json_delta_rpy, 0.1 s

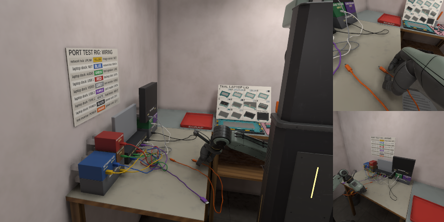R 119 383 2, 0 42 -91, 99 -15 -7, 6, tips 22 39 129, 24 74 130, 8 52 89, -13 49 79. Base. Camera -871 313 545, 94 23 -27, 24 -97 1

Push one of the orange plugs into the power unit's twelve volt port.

{"arm": {"position": {"x": 0.1, "y": 0.8, "z": -0.5}}}
